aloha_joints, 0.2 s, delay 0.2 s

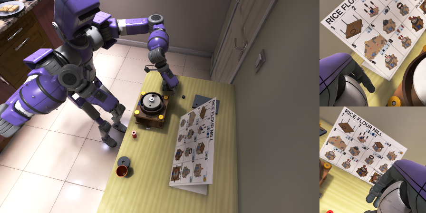R joints 138 67 -80 122 87 -85 47, 458 -215 1162, 1 0 -100, 98 18 1, 14, tips 15 33 125, 21 61 125, 4 61 125, -13 61 122. L joints 118 45 -89 109 60 -72 61, 560 116 1007, 0 -1 -100, -99 14 0, 21, tips 15 -22 124, 15 -73 125, 6 -44 74, -10 -40 66. Torso joints 423. Base. Camera 816 -452 1786, -27 48 -83, 86 50 1
[2.058, 0.785, -1.545, 1.906, 1.051, -1.256, 1.063, 0.22, 0.015, -0.022, 0.124, 0.015, -0.073, 0.125, 0.006, -0.044, 0.074, -0.010, -0.040, 0.066, 2.416, 1.167, -1.393, 2.136, 1.510, -1.481, 0.818, 0.14, 0.015, 0.033, 0.125, 0.021, 0.061, 0.125, 0.004, 0.061, 0.125, -0.013, 0.061, 0.122, 0.423, 0.000, 0.000, 0.000]

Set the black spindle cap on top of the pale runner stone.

[1.975, 0.895, -1.579, 1.760, 1.039, -1.064, 0.879, 0.16, 0.015, -0.022, 0.125, 0.015, -0.072, 0.125, 0.006, -0.044, 0.074, -0.010, -0.040, 0.066, 2.420, 1.165, -1.391, 2.134, 1.512, -1.484, 0.817, 0.14, 0.015, 0.033, 0.125, 0.021, 0.061, 0.125, 0.004, 0.061, 0.125, -0.013, 0.061, 0.122, 0.422, 0.000, 0.000, 0.000]
